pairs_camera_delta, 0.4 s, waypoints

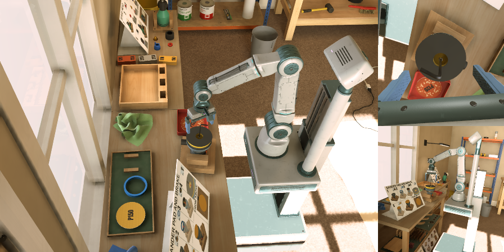R 49 -1 1679, -2 64 77, -89 35 -31, 110. Base. Camera 1530, 2 -64 -77

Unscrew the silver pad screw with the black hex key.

position x=+0 y=+0 z=+0 rotation rx=-0.9 ry=+21.5 rz=+26.4 | base forward=+0 left=+0 turn_left=+0.0
